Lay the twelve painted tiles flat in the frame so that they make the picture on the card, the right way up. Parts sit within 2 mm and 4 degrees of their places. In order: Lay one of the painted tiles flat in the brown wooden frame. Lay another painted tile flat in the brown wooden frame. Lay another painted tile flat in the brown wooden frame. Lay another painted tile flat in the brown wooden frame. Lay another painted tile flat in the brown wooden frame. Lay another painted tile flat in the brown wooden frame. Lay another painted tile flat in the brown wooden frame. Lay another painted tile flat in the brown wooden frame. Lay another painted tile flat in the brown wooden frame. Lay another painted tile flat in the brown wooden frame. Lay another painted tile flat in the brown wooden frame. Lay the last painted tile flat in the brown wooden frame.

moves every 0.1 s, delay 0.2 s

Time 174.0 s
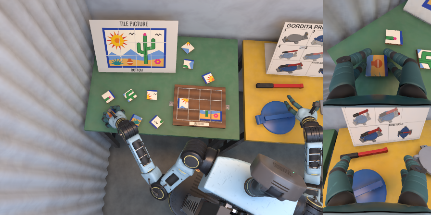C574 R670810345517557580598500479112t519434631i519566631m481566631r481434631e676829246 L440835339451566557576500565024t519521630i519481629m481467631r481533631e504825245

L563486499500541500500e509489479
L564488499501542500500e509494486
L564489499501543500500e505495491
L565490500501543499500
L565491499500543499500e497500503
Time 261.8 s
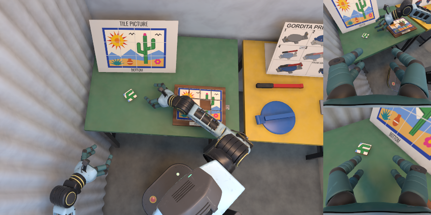C574 R486826363436559550562501579066t519459631i519541631m481542631r481458631e577809291 L441778279542558570586500449061t519539631i519462631m481461631r481539631e426775170

R444515504500515499500e430497492
R459516501500511499500e451495495
R476514500
R488511499500503500500
hold
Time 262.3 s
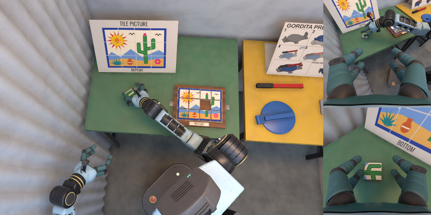C574 R462831366449559563578500563066t519459631i519541631m481542631r481458631e551809287 L441778279542557570586500449061t519539631i519462631m481461631r481539631e426775170

hold
hold
hold
hold
hold
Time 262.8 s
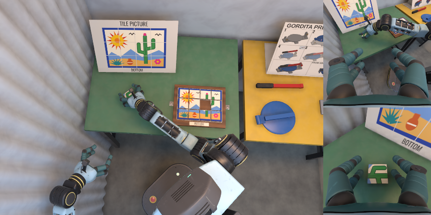C574 R460833366451559564579500561066t519459631i519541631m481542631r481458631e550809287 L441778279542557570586500449061t519539631i519462631m481461631r481539631e426775170

hold
hold
hold
R502499500
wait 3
R502506501501501500500
R502511502501501501500
R502514501
R501512501t500505500i500494500m500494500r500506500
R501508501t500511500i500488500m500488500r500512500
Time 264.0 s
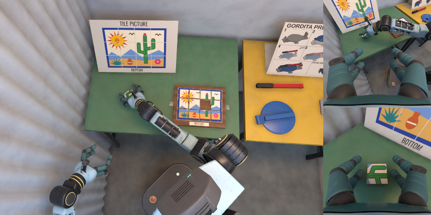C574 R460835366451559564579500561066t519459631i519541631m481542631r481458631e550809287 L441778279542557570586500449061t519539631i519462631m481461631r481539631e426775170

Rt500511500i500488500m500488500r500512500
Rt500512500i500488500m500488500r500512500
Ri500490500m500488500r500512500
R500502500t500506500i500495500m500500499r500500499
Rt500502499m500499499r500501499
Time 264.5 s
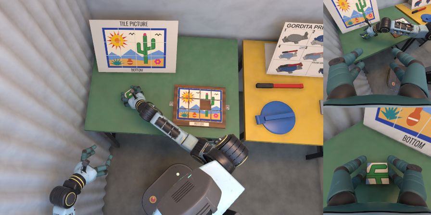C574 R460837367451558565580500561038t519473632i519527631m481534632r481467632e550809287 L441778279542557570586500449061t519539631i519462631m481461631r481539631e426775170

Rt500503499i500496499m500493499r500507499
Rt500504499i500494498m500490499r500509499
Ri500494498r500509499
hold
hold
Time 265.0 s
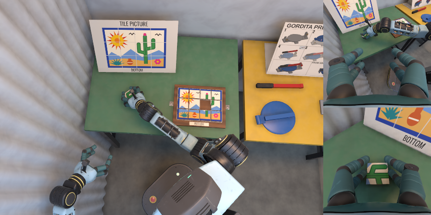C574 R460837367451558565580500561026t519478630i519521630m481534631r481468631e549809287 L441778279542557570586500449061t519539631i519462631m481461631r481539631e426775170

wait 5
R502499500
R505495500
R517488498500497500500
R532481496500493500500
R552478493500488500500e560504508
R566478491500484500500
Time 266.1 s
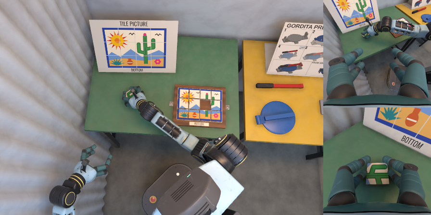C574 R464835366449559563578500562024t519479630i519519629m481533631r481468631e554810287 L441778279542557570586500449061t519539631i519462631m481461631r481539631e426775170

R576481489500481500500
R580483488500479500500
R581486487500478500500
R581488486500478500500
R581490486500478500500
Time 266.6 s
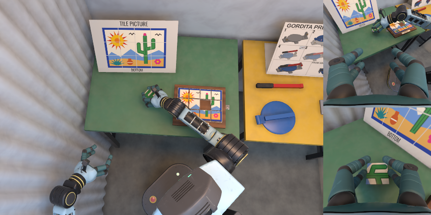C574 R492828363436559550562500579024t519479630i519519629m481533631r481468631e588806290 L441778279542557570586500449061t519539631i519462631m481461631r481539631e426775170

R581491486499478500500
R580493486499478500500e574415505
R579494488499479500500e547444480
R580496490500480500500e518483456
R580498490501480501500e497513445
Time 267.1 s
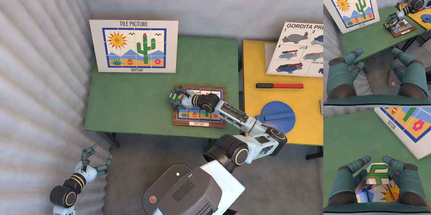C574 R524826357425560529537501593024t519479630i519519629m481533631r481468631e622778292 L442778279542557570586500449061t519539631i519462631m481461631r481539631e426776170

R577501488501480502500e489521453
R570506487501481502500e490515471
R556511489500485502500
R542513492500489501500
R526512495500493500500
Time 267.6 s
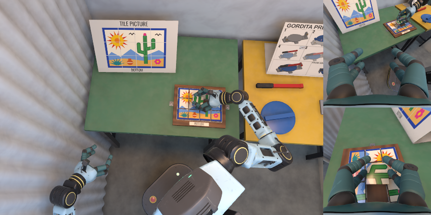C574 R552827353420559510513500599024t519479630i519519629m481533631r481468631e620782276 L442778279542557570586500449061t519539631i519462631m481461631r481539631e426775170

R514509497
hold
hold
R501501499
hold
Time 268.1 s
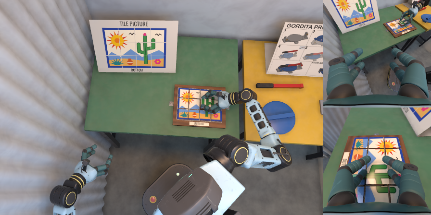C574 R558831352419559506507500600024t519479630i519519629m481533631r481468631e620783276 L442778279542557570586500449061t519539631i519462631m481461631r481539631e426775170

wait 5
R500499499
hold
hold
hold
R500500499
hold
hold
R499501498
R499501497
R499502497
R500502498
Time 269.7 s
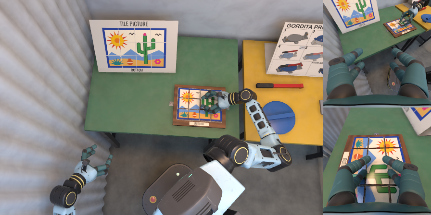C574 R558831352419559505507500600024t519479630i519519629m481533631r481468631e620783276 L442778279542557570586500449061t519539631i519462631m481461631r481539631e426775170

R500502499t500496500i500505501m500495499r500505499
Rt500488501i500513502m500501500r500499500
Rt500483501i500519502m500505500r500494500
Ri500516501m500505500r500494500
Rm500506500r500494500
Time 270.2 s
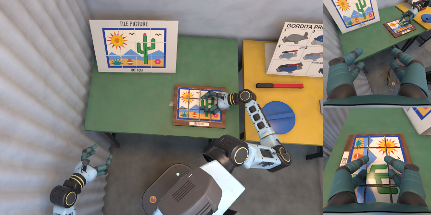C574 R558832352419559505507500600043t519469631i519528631m481534631r481466631e620783276 L442778279542557570586500449061t519539631i519462631m481461631r481539631e426775170

Rm500503500r500497500
Rm500501500
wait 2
R501497499
R503491499
R509478498e499500494
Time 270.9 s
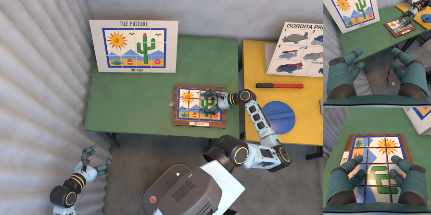C574 R558832352419559505507500600060t519462631i519538631m481539631r481461631e620783276 L442778279542557570586500449061t519539631i519462631m481461631r481539631e426775170

R517464498t500494500i500506500m500506500r500494500e497503490
R530450498500500501500t500484500i500516500m500515500r500484500e494507487
R541442497m500515500r500485500e496505490
R548441496e495506495
R550446495500499502500e499501499
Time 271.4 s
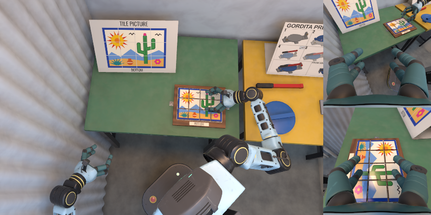C574 R565818352419559506507500600083t519449632i519549631m481549632r481450632e619784272 L442778279542557570586500449061t519539631i519462631m481461631r481539631e426776170

R545460496
R537474496
R524488498
R514497499
hold
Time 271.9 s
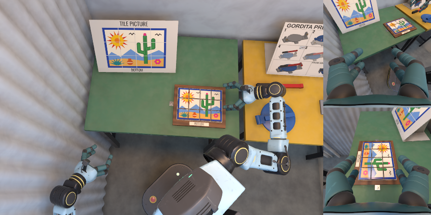C574 R582803350418558506507500600092t519446631i519554631m481554631r481446631e619783272 L442778279542557570586500449061t519539631i519462631m481461631r481539631e426775170

R502501499
hold
hold
hold
hold
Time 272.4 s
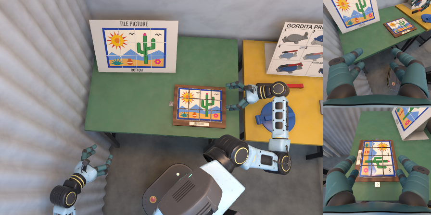C574 R583804350418557505506500600092t519446631i519554631m481554631r481446631e620783272 L442778279542557570586500449061t519539631i519462631m481461631r481539631e426775170

hold
hold
hold
hold
hold
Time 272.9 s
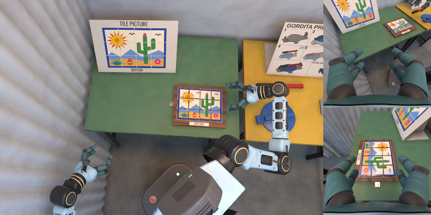C574 R583804350418557505506500600092t519446631i519554631m481554631r481446631e620783272 L442778279542557570586500449061t519539631i519462631m481461631r481539631e426775170

done
